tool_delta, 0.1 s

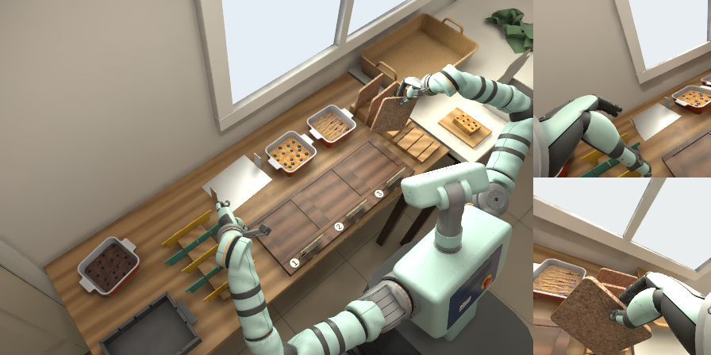R 440 1016 947, -28 96 -6, -24 -1 97, 4, tips 12 29 104, 17 44 106, 3 45 104. L -82 984 496, 25 88 41, 63 17 -75, 81, tips 13 10 103, 18 -89 104, 3 -89 105. Base. Camera 1217, 0 85 53, 100 0 0

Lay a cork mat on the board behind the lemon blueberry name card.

R504490510510504514496t503517493i500489495m500496498 L500500500500500500500 B500500500
